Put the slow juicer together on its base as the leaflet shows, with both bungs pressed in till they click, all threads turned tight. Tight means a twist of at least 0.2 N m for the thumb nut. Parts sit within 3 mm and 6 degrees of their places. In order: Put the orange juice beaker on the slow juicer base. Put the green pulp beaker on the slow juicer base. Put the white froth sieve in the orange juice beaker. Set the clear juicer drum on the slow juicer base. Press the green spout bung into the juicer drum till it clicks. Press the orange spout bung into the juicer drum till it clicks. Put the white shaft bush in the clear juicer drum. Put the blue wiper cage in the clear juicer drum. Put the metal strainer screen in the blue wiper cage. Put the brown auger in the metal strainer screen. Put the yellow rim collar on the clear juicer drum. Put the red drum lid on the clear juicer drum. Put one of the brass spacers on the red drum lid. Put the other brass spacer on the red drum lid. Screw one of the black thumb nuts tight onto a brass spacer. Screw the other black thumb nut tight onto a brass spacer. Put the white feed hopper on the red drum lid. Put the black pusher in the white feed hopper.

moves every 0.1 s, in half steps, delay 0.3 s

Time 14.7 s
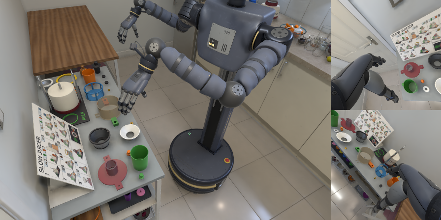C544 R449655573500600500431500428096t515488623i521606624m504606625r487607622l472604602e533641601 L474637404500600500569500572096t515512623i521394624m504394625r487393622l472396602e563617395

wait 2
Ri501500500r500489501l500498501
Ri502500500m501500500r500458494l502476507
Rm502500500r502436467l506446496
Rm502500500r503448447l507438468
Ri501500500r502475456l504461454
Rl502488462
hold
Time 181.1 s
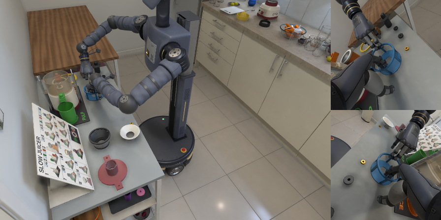C544 R379726556500600500534500406058t515512625i524585625m506585626r490540566l479539559e410657640 L399726516500600500555500417058t515488625i524415626m506415626r490460566l479461559e463670436

R497434503m500493499 L498434496m500507499
R495414504i500493500m500493499 L497416497i499506499
R493400505m500492499e502466510 L497400497i499506500m499507499
R489394505i500493500e498466505 L492394497i499506500m499508499
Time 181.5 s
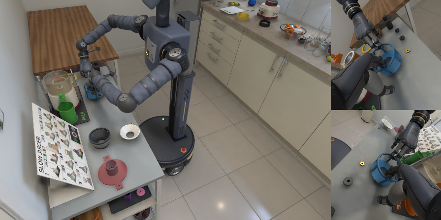C544 R378719556500600500534500406058t515512625i524584625m506585625r490540566l479539559e411654641 L398718517500600501556501417057t515488625i524416625m507415625r490460566l479461559e461665434

R485392506m500492499 L490394496i499507500
R479394507i499493500 L483394496
R473396507i499492499 L478394498m500509499e480434510
R464398506m499491498 L467398498i500508500
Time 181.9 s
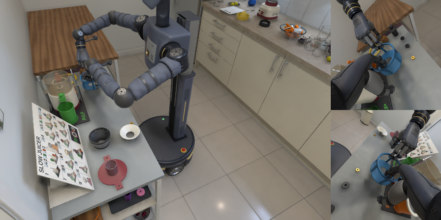C544 R377697556500600500534500406057t515512625i524584626m507584625r490540566l479539559e410647642 L397697517500600501556501417057t515488625i524417625m506416625r490460566l479461559e458654434

R453402506i499492499 L457402496m499509499
R439412504i499492499m499491498 L443412493m499510498
R426422498e457472444 L430422488
R417432489e455470432 L423432476i499509500
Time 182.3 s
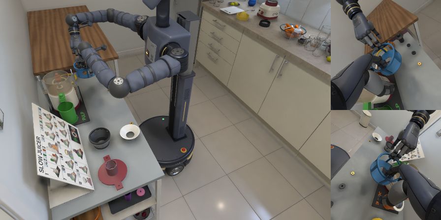C544 R371675557500600500535500406056t515512625i524583625m507583625r490540566l479539559e406643637 L391675518500600501556501417056t515488625i524417625m507416626r490460566l479461559e453642438

R416440474503500501500i499492500m499491499 L421442461m499510498
R424450451 L430450440498498501500
R438460433m499490499 L441460420i500509499m499511498
R453478418m500490498 L456478404
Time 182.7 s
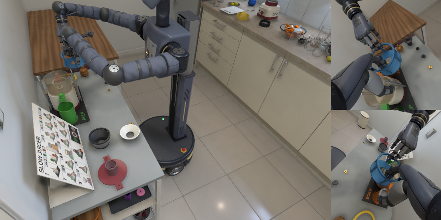C544 R355659554501600500535499406056t515512625i524583625m506583625r490540566l479539559e396638622 L376659515500600501556501417056t515488625i524417626m506417625r490460566l479461559e447633449

R465498410i500491499m500490498 L469498398
R477524419e487492425 L482522404m500510498
R485540433e494502448 L489542416
R490544461 L494546444
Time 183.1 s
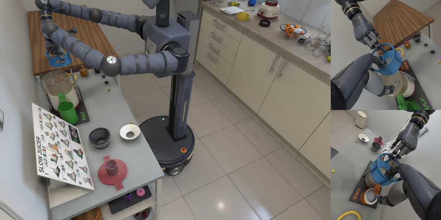C544 R344653538501600500535500406056t515512625i523582625m506583625r490540566l479539559e389632599 L364652499500600501556501417055t515488625i524418625m506418625r490460566l479461559e446629452

R492538486 L498538468
R496522502 L502522484
R497508508
Ri499493500
